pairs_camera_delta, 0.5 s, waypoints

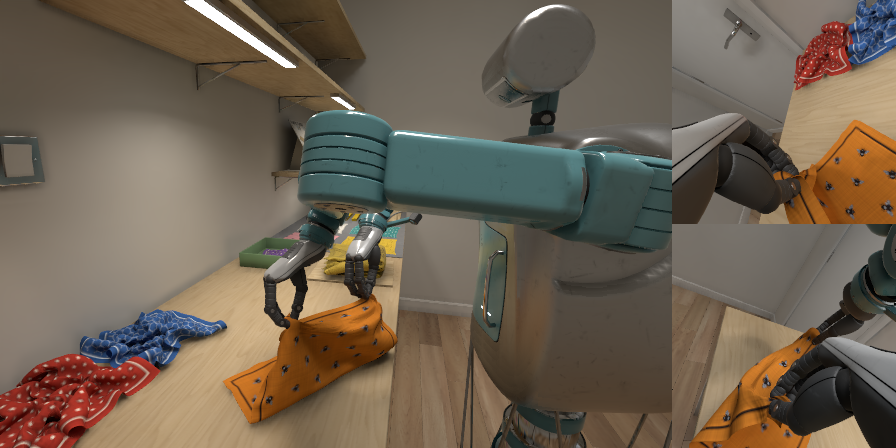R 65 143 702, 9 99 6, -68 11 -72, 0, tips 16 44 122, 21 58 125, 4 57 124. L -81 167 586, 9 99 6, 81 -11 58, 0, tips 16 -41 123, 21 -55 124, 4 -57 124. Base. Camera 1220, 1 -98 -22

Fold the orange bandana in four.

R: position x=-30 y=+14 z=+38 rotation rx=+0.2 ry=-0.1 rz=+0.3 thumb thumb_x=+1 thumb_y=+4 thumb_z=-2 index index_x=+0 index_y=-6 index_z=-2 middle middle_x=+0 middle_y=-1 middle_z=-1 | L: position x=-30 y=+14 z=+38 rotation rx=+0.5 ry=+0.0 rz=+0.4 thumb thumb_x=+1 thumb_y=-7 thumb_z=-3 index index_x=+0 index_y=+5 index_z=-2 middle middle_x=+0 middle_y=+2 middle_z=-1 | base forward=+0 left=+0 turn_left=+0.0
